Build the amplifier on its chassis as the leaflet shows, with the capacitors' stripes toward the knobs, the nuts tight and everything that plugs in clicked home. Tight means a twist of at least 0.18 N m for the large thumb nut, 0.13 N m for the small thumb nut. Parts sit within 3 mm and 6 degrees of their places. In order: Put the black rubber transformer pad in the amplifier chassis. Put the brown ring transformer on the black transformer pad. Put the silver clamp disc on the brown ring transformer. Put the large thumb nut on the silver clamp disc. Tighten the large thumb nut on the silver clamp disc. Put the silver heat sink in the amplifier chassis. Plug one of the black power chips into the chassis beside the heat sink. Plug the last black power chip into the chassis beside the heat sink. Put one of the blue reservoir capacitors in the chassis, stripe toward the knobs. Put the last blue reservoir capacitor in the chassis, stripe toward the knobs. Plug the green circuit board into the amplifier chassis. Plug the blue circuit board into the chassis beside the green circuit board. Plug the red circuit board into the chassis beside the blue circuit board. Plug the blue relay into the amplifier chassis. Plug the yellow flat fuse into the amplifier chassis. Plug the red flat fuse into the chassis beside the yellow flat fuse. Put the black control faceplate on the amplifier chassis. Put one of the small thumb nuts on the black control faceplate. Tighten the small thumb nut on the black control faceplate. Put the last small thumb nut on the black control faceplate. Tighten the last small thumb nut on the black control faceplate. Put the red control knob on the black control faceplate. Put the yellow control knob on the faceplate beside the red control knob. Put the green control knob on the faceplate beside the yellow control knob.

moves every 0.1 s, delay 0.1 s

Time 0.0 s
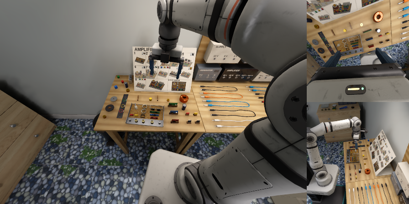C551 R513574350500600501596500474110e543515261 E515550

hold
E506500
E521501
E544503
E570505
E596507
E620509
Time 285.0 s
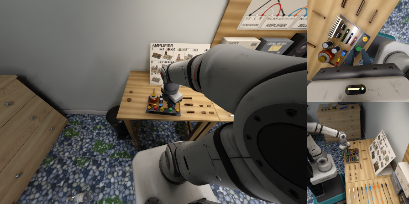C550 R526613342511599507555500416031e531516253 E486550

R496464514494500509500
R497478516495500507500
R498493513496500505500
R499502506
hold
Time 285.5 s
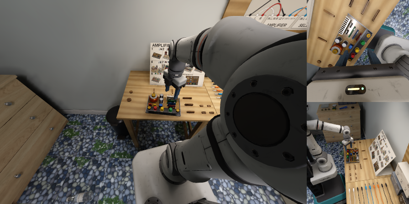C550 R525602348500600500555500416060e529516258 E486550

hold
hold
hold
hold
hold
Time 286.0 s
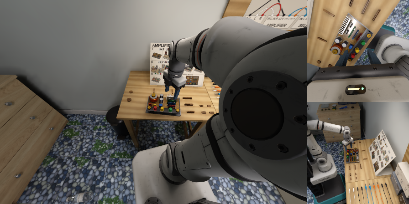C550 R524603348500600500555500416060e529515259 E486550

hold
hold
hold
hold
hold
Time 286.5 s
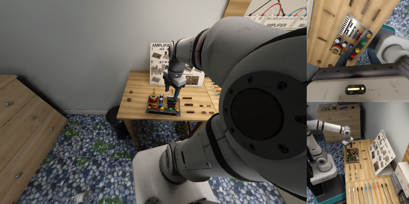C550 R524603348500600500555500416060e529515259 E486550

done
